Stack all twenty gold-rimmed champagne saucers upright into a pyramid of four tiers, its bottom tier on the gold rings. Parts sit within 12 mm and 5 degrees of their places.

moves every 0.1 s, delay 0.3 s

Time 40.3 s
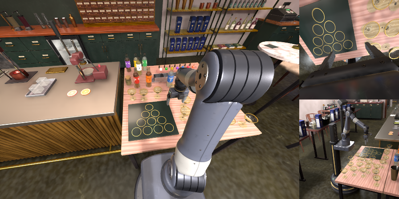C548 R542635365499600504598500519098e535530292 E493548

R465513538502497501500
R466512538503498501500
R466512538503498501500
R465513538502498501500
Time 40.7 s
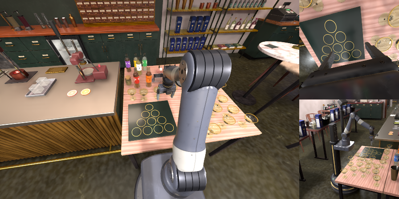C548 R527641382498600506598500522098e530537307 E493548

R465513538502498500500
R465513538502497500500
R466513538502497501500
R467513537502498501500
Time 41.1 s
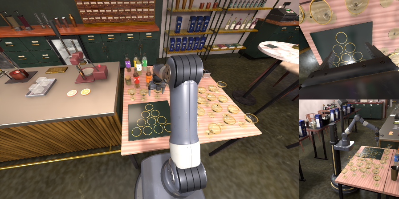C548 R512647399497600508597500525098e524547321 E493548

R467515536502498501500
R473519529502497501500
R481522521502498501500
R489519513502499501500
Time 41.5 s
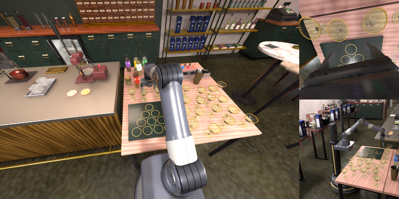C548 R497653416497599510596500529098e516561334 E493548

R494514507
R498506503501499500500
R500502500
hold
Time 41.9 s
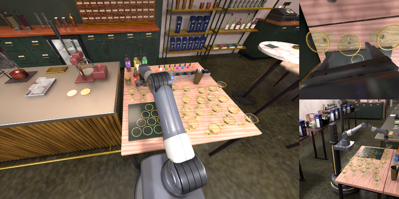C548 R487662426496599512595500531098e511575341 E493548

hold
hold
hold
hold
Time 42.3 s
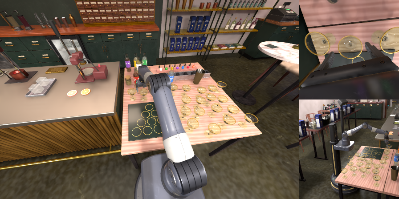C548 R487664427496599513595500532098e510577342 E493548

R502498499
hold
R502498499
hold
R501499499
hold
R501503499
R501507500
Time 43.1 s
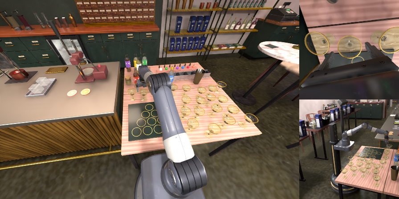C548 R487664427496599513595500532098e510577342 E493548

R501511500
R501513500500500500497
R501513500
R501510500500500500497
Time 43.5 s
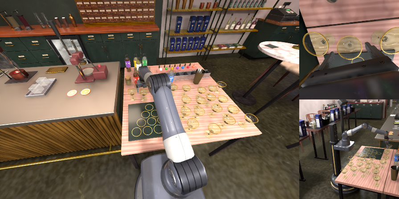C548 R487666427496599513595500532098e510578342 E493548

R501506499
hold
hold
R501498499500500501497
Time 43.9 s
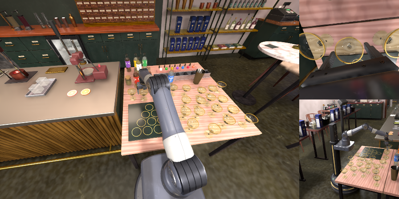C548 R487672427496599513595500532092e510581344 E493548

hold
R501499499500500500497
hold
R500499499500500500497
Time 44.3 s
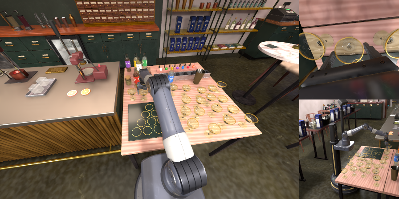C548 R487672427495599513595500532089e510581344 E493548

hold
R501499499501500500497
hold
R501499499500500500497
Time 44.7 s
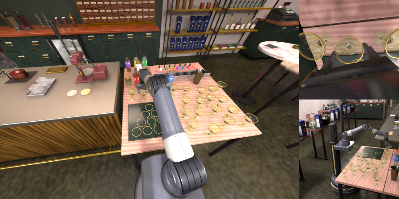C548 R487672427495599512595500532083e510581344 E493548

hold
hold
hold
R501493499
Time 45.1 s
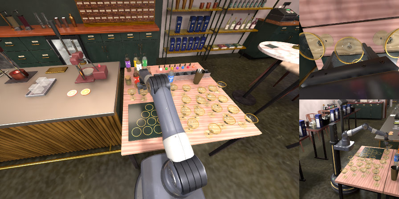C548 R487672427496599513595500532079e510580344 E493548

R501484499
R502474495
R505469489500499500500
R512471476500497500500
R518479465500495500500
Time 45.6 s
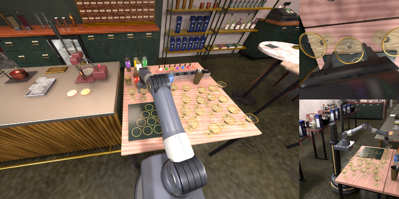C548 R487668427496599513595500532079e510579343 E493548

R520490458500495500500
R520498456500496500500
R518505461500496500500
R515508468499496500500
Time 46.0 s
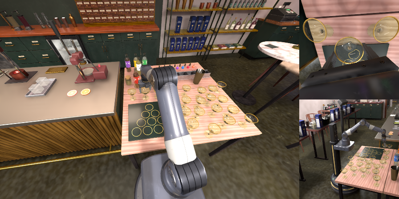C548 R493657416495599513593500537079e513564335 E493548

R511508478499497500500
R507505486
R504503492500499500500
hold
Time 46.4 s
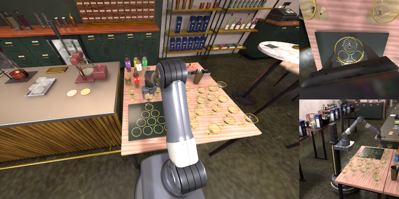C548 R499660401494599512591500542079e517553326 E493548

hold
hold
hold
R500504499
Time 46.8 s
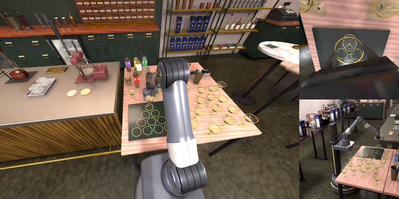C548 R500661398494599512590500544079e518551325 E493548

R500509500
R499513500
R499513500
R500510499
R501506499
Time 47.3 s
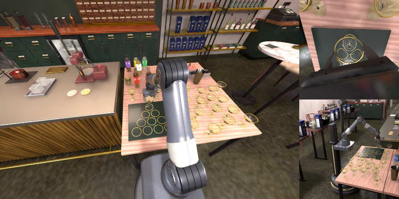C548 R500663398494599512590500544079e518552326 E493548

R501503499
R501502499500500500512
hold
hold
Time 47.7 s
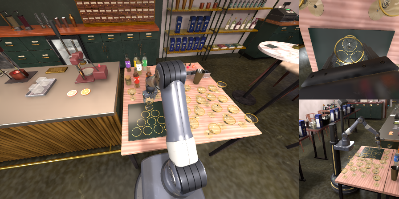C548 R500668398494599512590500544079e517555328 E493548

hold
hold
hold
R500492499
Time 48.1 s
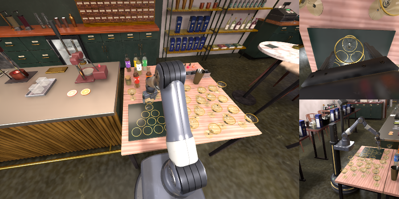C548 R500669398494599512590500544091e517555328 E493548

R501483500
R504473504
R507468511501501500507
R514472525502503501500
R522482537502504501500
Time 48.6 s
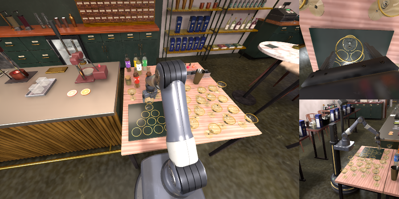C548 R500666398494599512590500544091e518553327 E493548

R526491544502504501500
R526498546502503501500
R526504545502503501500
R525508542502504501500
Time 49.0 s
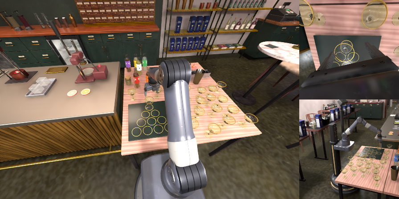C548 R506655409494599514591500540098e521553328 E493548

R520516534502503501500
R514522523502503500500
R507521513502502500500
R504515506
